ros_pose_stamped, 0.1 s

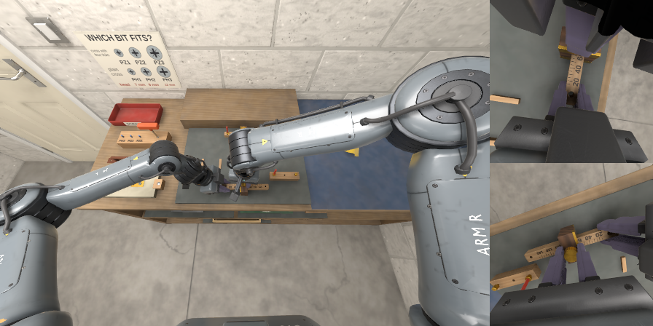R 420 -3 88, 0 1 -100, 16 99 1, 22. L 421 72 43, 0 -47 -88, -100 2 -1, 19. Base. Head -1 65. Camera 221 -1 685, 43 -1 -90, -2 -100 0
right_pose: {position: {x: 0.4197, y: -0.0030, z: 0.0883}, orientation: {x: -0.081, y: -0.997, z: -0.006, w: 0.001}}
right_gripper: {position: 0.0222}
left_pose: {position: {x: 0.4211, y: 0.0716, z: 0.0430}, orientation: {x: 0.678, y: -0.695, z: 0.172, w: 0.169}}
left_gripper: {position: 0.0191}
base: {forward: 0.0000, left: 0.0000, turn_left: 0.000}
head: {pan: -0.023, tilt: 1.127}

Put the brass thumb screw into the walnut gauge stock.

right_pose: {position: {x: 0.4198, y: -0.0028, z: 0.0873}, orientation: {x: -0.202, y: -0.979, z: -0.006, w: 0.000}}
right_gripper: {position: 0.0102}
left_pose: {position: {x: 0.4210, y: 0.0715, z: 0.0426}, orientation: {x: 0.678, y: -0.695, z: 0.171, w: 0.167}}
left_gripper: {position: 0.0078}
base: {forward: 0.0000, left: 0.0002, turn_left: 0.000}
